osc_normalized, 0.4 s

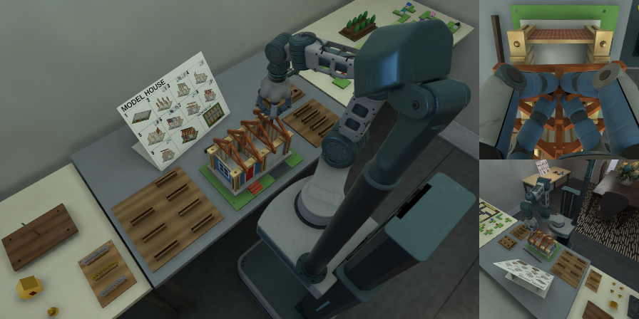R 394 -95 1033, 0 0 -100, -72 70 0, 11, tips 0 -14 157, 15 0 156, 0 15 157, -16 0 156. Base. Camera -103 470 1819, 44 -36 -82, -64 -77 0

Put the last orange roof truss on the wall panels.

[-0.001, -0.005, -0.023, 0.021, 0.008, -0.014, 1.00, 0.000, 0.000, 0.000, 0.000, 0.000, 0.000, 0.000, 0.000, 0.000, 0.000, 0.000, 0.000, 0.000, 0.000, 0.000]
